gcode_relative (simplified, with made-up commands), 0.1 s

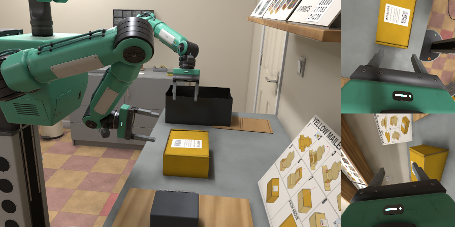R 475 -76 180, 99 4 -14, -14 -1 -99, 80. L 553 198 216, 2 -42 -91, -100 -5 0, 79. Base. Camera 672 -1046 565, -13 94 -32, 99 15 2

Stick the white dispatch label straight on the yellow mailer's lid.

M2
